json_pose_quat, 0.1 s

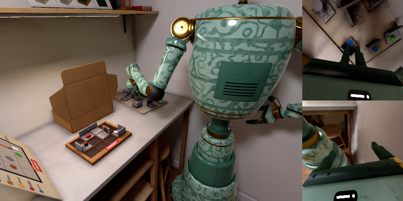R 112 -198 878, 55 65 -53, 83 -48 27, 110. L 219 521 904, 26 -1 -96, 6 -100 3, 17. Base. Camera -834 234 1411, 88 16 -45, 17 -98 -1
{"right": {"position": [0.112, -0.198, 0.878], "rotation": [0.133, -0.724, -0.490, -0.467], "gripper": 0.110}, "left": {"position": [0.219, 0.521, 0.904], "rotation": [0.012, 0.991, 0.034, 0.132], "gripper": 0.017}, "base": [0.000, 0.000, 0.000]}

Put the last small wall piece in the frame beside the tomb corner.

{"left": {"position": [0.273, 0.522, 0.904], "rotation": [0.028, 0.988, -0.040, 0.145]}}
